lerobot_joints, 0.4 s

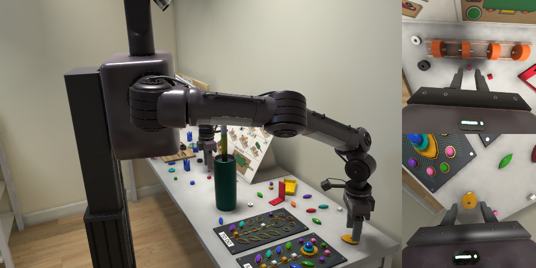R joints 85 11 -126 43 -59 23 -32, 624 -190 838, 0 0 -100, 31 95 0, 55. L joints 89 93 -126 122 -58 -18 -55, 276 381 839, 0 0 -100, 21 -98 0, 28. Torso joints 780. Base. Camera 96 -957 1460, 11 94 -33, 99 -13 -5
{"right_j1.pos": 85.4, "right_j2.pos": 11.3, "right_j3.pos": -126.3, "right_j4.pos": 43.2, "right_j5.pos": -59.2, "right_j6.pos": 22.6, "right_j7.pos": -32.5, "right_grip.pos": 50, "left_j1.pos": 89.5, "left_j2.pos": 93.2, "left_j3.pos": -125.5, "left_j4.pos": 122.1, "left_j5.pos": -58.0, "left_j6.pos": -18.2, "left_j7.pos": -54.5, "left_grip.pos": 25, "t1.pos": 779.8, "forward.pos": 0.0, "left.pos": 0.0, "turn_left.pos": 0.0}

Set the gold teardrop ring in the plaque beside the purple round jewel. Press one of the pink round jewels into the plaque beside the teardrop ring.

{"right_j1.pos": 84.6, "right_j2.pos": 10.7, "right_j3.pos": -126.6, "right_j4.pos": 42.2, "right_j5.pos": -58.8, "right_j6.pos": 22.7, "right_j7.pos": -32.5, "right_grip.pos": 50, "left_j1.pos": 88.9, "left_j2.pos": 92.2, "left_j3.pos": -126.0, "left_j4.pos": 121.4, "left_j5.pos": -56.8, "left_j6.pos": -18.3, "left_j7.pos": -54.6, "left_grip.pos": 25, "t1.pos": 779.7, "forward.pos": 0.1, "left.pos": 0.1, "turn_left.pos": 0.0}
